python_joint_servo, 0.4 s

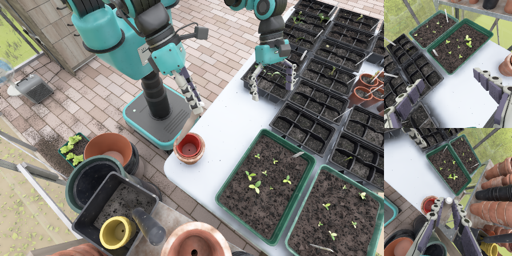R joints 11 9 130 5 57 128, 572 -264 1105, 54 -3 -84, 53 -77 36, 21. L joints -13 42 136 14 56 155, 712 -28 1004, 50 -32 -80, -54 -84 0, 115. Torso joints 234. Camera 741 -488 1493, -30 36 -88, 79 61 -2
right.servo_j([0.193, 0.158, 2.261, 0.090, 1.001, 2.237])
right.gripper.move(0.021)
left.servo_j([-0.220, 0.727, 2.368, 0.252, 0.970, 2.706])
left.gripper.move(0.115)
torso.move(0.234)

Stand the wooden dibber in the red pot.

right.servo_j([0.043, 0.302, 2.490, -0.028, 1.008, 2.308])
right.gripper.move(0.012)
left.servo_j([-0.220, 0.726, 2.368, 0.253, 0.970, 2.706])
